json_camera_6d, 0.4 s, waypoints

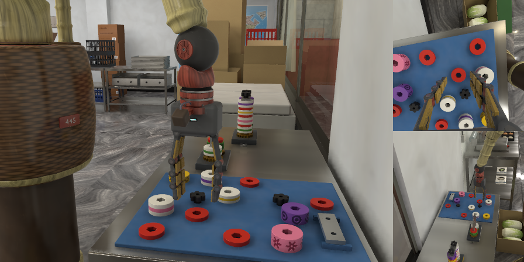R 1 118 717, 0 97 25, -95 -7 30, 63. Base. Camera 361, 0 -97 -25
{"arm": {"position": [0.001, 0.118, 0.717], "rotation": [-0.304, 0.237, -0.923, -0.953, -0.074, 0.295], "gripper": 0.063}, "base": [0.000, 0.000, 0.000]}

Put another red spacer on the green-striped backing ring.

{"arm": {"position": [0.001, 0.155, 0.727], "rotation": [-0.312, 0.239, -0.919, -0.950, -0.072, 0.304], "gripper": 0.063}, "base": [0.000, 0.000, 0.000]}
